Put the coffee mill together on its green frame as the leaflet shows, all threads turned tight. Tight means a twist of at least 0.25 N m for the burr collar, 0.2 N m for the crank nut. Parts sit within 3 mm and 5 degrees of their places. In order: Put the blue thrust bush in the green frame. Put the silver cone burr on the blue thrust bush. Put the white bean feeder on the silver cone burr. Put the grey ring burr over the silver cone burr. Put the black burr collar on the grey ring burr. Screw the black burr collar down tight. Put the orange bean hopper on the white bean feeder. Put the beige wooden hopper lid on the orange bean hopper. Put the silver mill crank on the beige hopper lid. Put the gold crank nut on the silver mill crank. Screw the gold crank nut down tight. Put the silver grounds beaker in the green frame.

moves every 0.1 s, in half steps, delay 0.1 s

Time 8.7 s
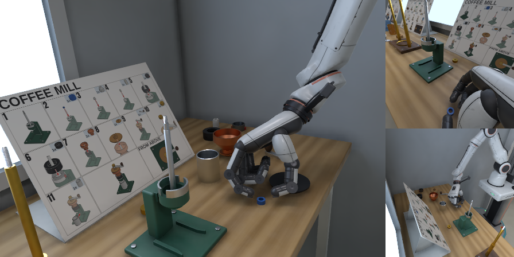C520 R532593393492586450401500516017t524539654i524593656m509562605r486557594l469556584e597448382

hold
R500502500503500501500
R501504502
R502504499
R502504499
R502506499
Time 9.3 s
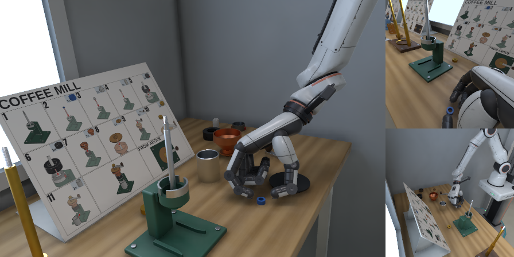C520 R532594393492587451401500516017t524539654i524593656m509562605r486557594l469556584e597448383

hold
R502504499
R502504499
R502504499
R500504500
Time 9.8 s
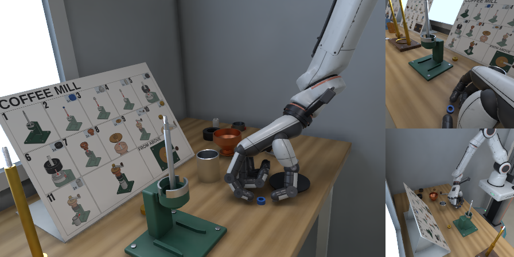C520 R532596393492587451401500516017t524539654i524593656m509562605r486557594l469556584e596449384

R502504499
R502504499
R502504499
R502498499
Rt500501501
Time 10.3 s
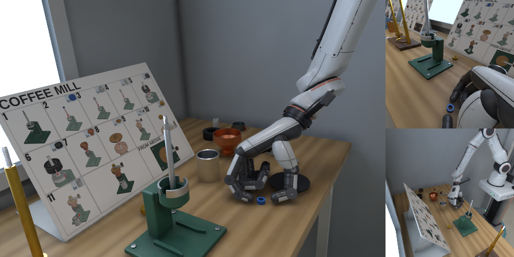C520 R532597393492587451401500516017t524539654i524593656m509562605r486557594l469556584e596450385

hold
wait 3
R497500497
R494498496t500502500i500498500
Rt500504500i500495500
Rt500504500
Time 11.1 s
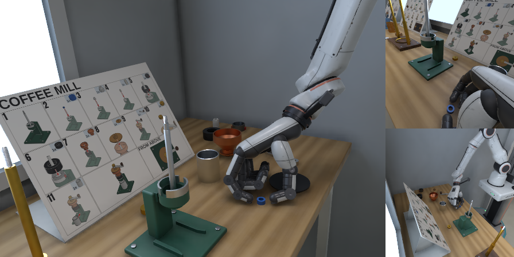C520 R532597393492587451401500516015t524541655i524593656m509562605r486557594l469556584e596450384

Rt500503500i501495500
Rt500502500i501495500
Rt500502500i501495500
Rt500503500i500495500
Rt500504500i500495500
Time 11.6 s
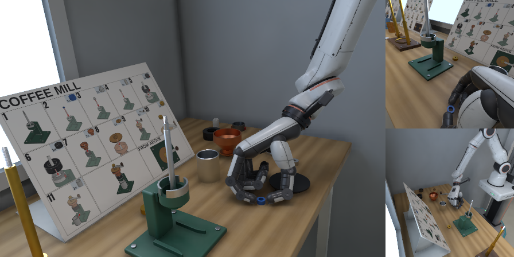C520 R531597393492587451401500516007t525545655i526585656m509562605r486557594l469556584e596450384

Rt500504500i500495500
Rt500500499i500499499
Rt500502498i500498498m500500498r500500498l501500499
Rt500504497i501496497m500499495r500500496l501501496
Rr500500496
